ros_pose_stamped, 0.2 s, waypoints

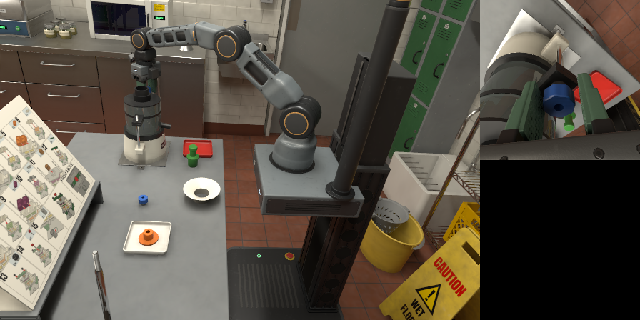R 585 -268 1035, -1 0 -100, -63 -77 0, 37. Base. Camera 356 991 1555, -10 -84 -54, -99 6 9
pose: {position: {x: 0.5854, y: -0.2675, z: 1.0346}, orientation: {x: -0.942, y: 0.336, z: 0.004, w: 0.001}}
gripper: {position: 0.0370}
base: {forward: 0.0000, left: 0.0000, turn_left: 0.000}

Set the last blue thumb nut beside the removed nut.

pose: {position: {x: 0.5853, y: -0.2676, z: 1.0355}, orientation: {x: -0.902, y: 0.432, z: 0.002, w: 0.005}}
